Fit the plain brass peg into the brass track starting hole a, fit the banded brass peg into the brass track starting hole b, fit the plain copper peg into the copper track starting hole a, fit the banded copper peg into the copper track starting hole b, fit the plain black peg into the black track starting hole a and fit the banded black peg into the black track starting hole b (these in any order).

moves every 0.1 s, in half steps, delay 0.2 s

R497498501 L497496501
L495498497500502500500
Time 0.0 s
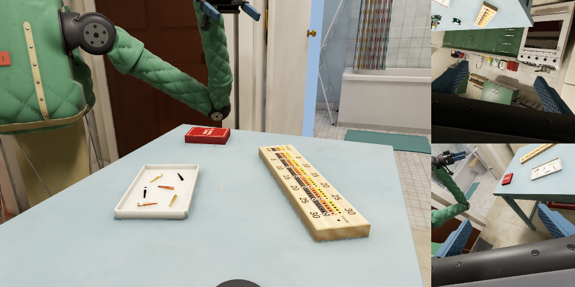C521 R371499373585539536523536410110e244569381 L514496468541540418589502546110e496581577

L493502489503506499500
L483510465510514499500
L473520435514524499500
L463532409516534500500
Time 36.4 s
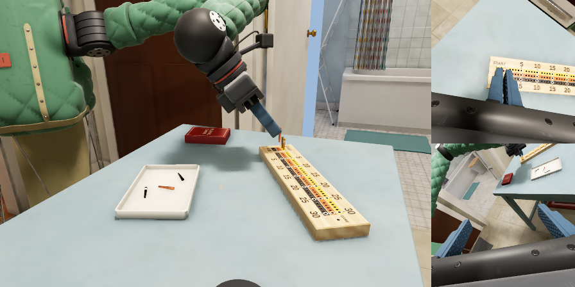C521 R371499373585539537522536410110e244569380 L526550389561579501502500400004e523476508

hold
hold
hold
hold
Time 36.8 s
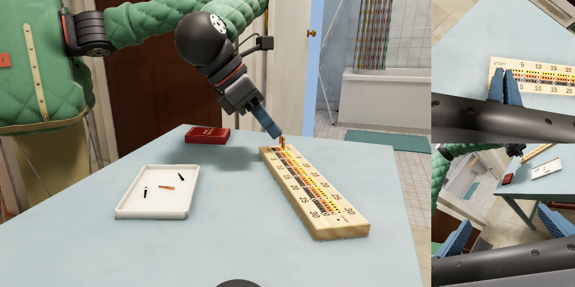C521 R371499373585539537523536410110e244569380 L526550389561579501502500400004e523476509

L496494500
L494494499
L494494499
hold
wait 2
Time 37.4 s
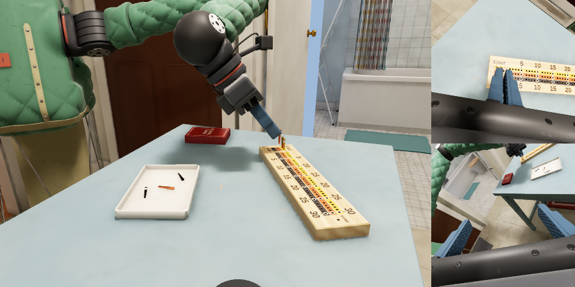C521 R371499373585539536522536410110e244569380 L525550389561579501502500400004e523476508

L499500502
L498504503500502500500
L498508503
L498510503
L499510502
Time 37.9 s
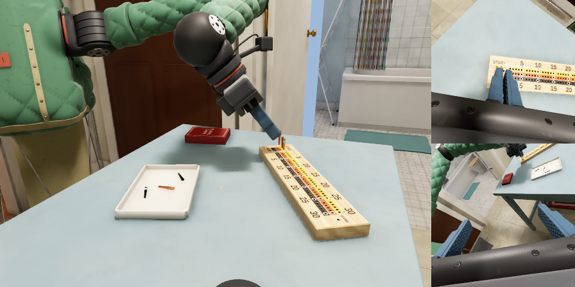C521 R371499373585539537522536410110e244569380 L525550389561579500501500400004e523476508

L499508502
L499504502
L497502501
hold
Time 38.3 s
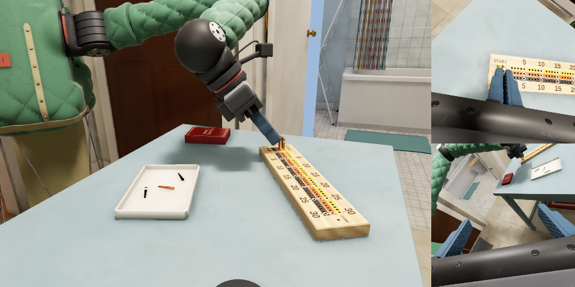C521 R371499373585539537522536410110e244569380 L525553389561579500501500400004e524477508

hold
hold
L499500502
L499504502
L499504502
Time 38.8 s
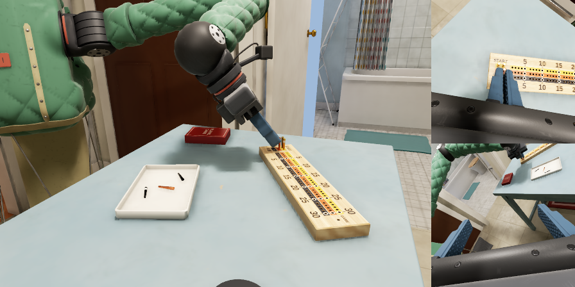C521 R371499373585539537522536410110e244569380 L525554389561579500501500400004e524478508

L497504501
hold
L499504502
L499504502499500502500
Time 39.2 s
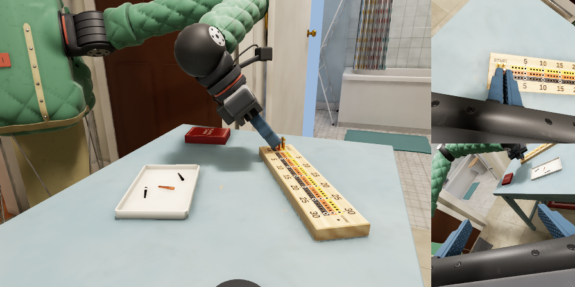C521 R371499373585539536522536410110e244569380 L525554389562579500501499400004e524478508

hold
L499500502
L499496502
L499494502
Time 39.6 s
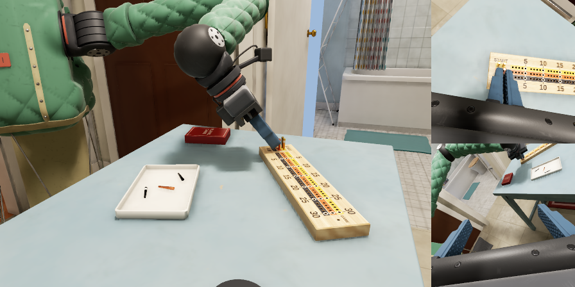C521 R371499373585539537522536410110e244569380 L525555389562579500501499400004e524478508

L497492501
hold
hold
hold
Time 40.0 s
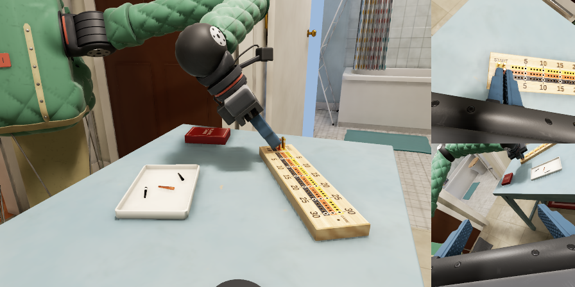C521 R371499373585539537522536410110e244569380 L526554389561579500501499400004e524478508

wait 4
L498494503
hold
L499496502
L499496502
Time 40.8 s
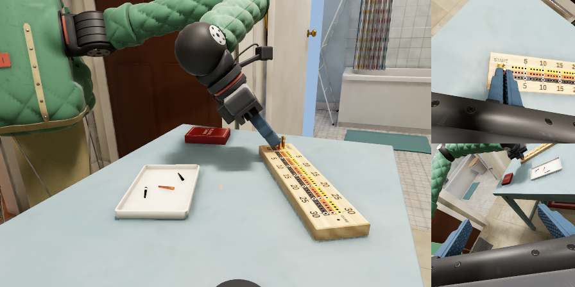C521 R371499373585539537522536410110e244569380 L526554389561579500501499400004e524478509

hold
L497496501500500500515
hold
L497498501
hold
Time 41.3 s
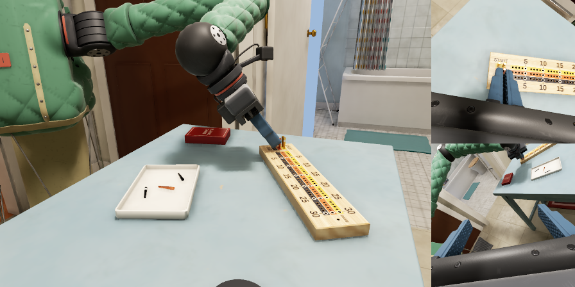C521 R371499373585539537522536410110e244569380 L526554389561580500501499400016e524478508

hold
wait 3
L495488501
L487476499
L468454491502500504500
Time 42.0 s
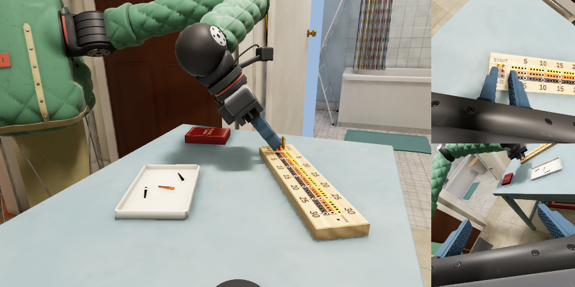C521 R371499373585539537522536410110e244569380 L526554389561579500501499400019e524478508

L445440479505502512500
L424446463514504536500e480476442
L414466452524508562500e478488427
L413482442527512581500e478510418
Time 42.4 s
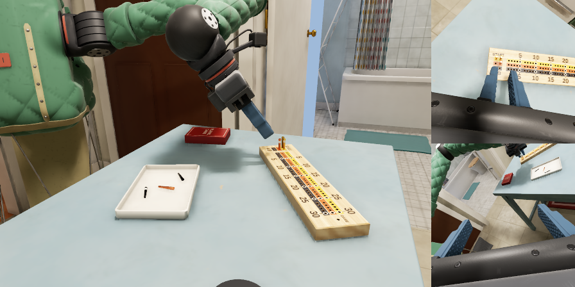C521 R371499373585539536522536410110e244569380 L519547387558582501500501400019e523475506

L419494444523514588500e480528419
L423502446519516590500
L426504448514514591500
L426512448511514592500
